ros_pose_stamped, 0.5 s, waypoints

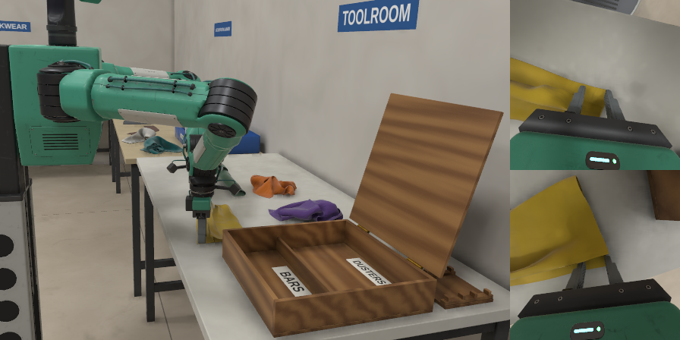R 405 -168 864, 1 0 -100, -23 -97 0, 37. L 436 72 864, 0 0 -100, -4 100 0, 38. Base. Camera 175 -1433 1378, 28 93 -24, 96 -28 4
right_pose: {position: {x: 0.4051, y: -0.1677, z: 0.8635}, orientation: {x: -0.993, y: 0.115, z: -0.003, w: 0.000}}
right_gripper: {position: 0.0374}
left_pose: {position: {x: 0.4361, y: 0.0721, z: 0.8635}, orientation: {x: -0.021, y: 1.000, z: -0.001, w: 0.002}}
left_gripper: {position: 0.0376}
base: {forward: 0.0000, left: 0.0000, turn_left: 0.000}

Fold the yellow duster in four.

right_pose: {position: {x: 0.4051, y: -0.1679, z: 0.8594}, orientation: {x: -0.993, y: 0.115, z: -0.002, w: 0.000}}
right_gripper: {position: 0.0279}
left_pose: {position: {x: 0.4358, y: 0.0706, z: 0.8598}, orientation: {x: -0.021, y: 1.000, z: -0.001, w: 0.000}}
left_gripper: {position: 0.0270}
base: {forward: 0.0000, left: -0.0001, turn_left: 0.000}
